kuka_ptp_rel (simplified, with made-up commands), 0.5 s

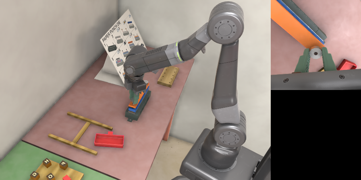R joints -17 25 98 0 57 -46, 473 60 115, 0 0 -100, -89 46 0, 25. Torso joints 383. Base. Camera 18 801 908, 40 -65 -65, -82 -57 7

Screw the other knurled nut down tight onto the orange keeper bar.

PTP_REL {A1 0.11, A2 1.17, A3 0.85, A4 0.01, A5 -2.02, A6 -0.11}
GRIP(0.4)
